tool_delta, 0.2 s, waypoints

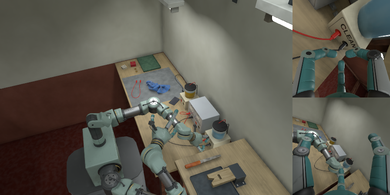R 48 801 706, 36 7 93, 93 1 -36, 142, tips 0 -82 147, 71 41 147, -71 41 147. L 303 1208 838, 63 76 17, 73 -65 19, 25, tips 0 20 133, 18 -10 132, -18 -10 133. Base. Camera 1285, -5 67 74, 100 8 0

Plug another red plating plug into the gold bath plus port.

R500500500500500500500 L500501490500500500501t500500500i500500500m500500500 B500500500
